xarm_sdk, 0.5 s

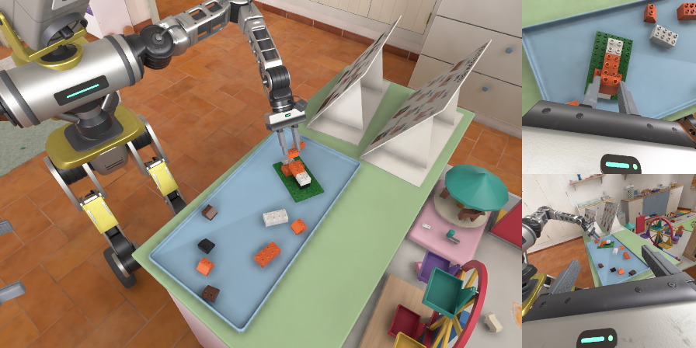R 456 -239 343, 11 98 -17, 99 -10 3, 110. L 397 416 86, 51 -16 -85, -29 -96 0, 30. Base. Camera 856 -93 774, -49 42 -76, 65 76 0
right.set_servo_cartesian([456.1, -238.6, 342.6, 170.2, -80.3, 93.8])
right.set_gripper_position(850)
left.set_servo_cartesian([397.2, 415.6, 85.6, 179.8, -32.2, -16.6])
left.set_gripper_position(235)
base.move(0.0, 0.0, 0.0)

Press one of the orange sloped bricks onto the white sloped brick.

left.set_servo_cartesian([396.6, 416.3, 77.4, 179.9, -32.2, -16.6])
left.set_gripper_position(3)
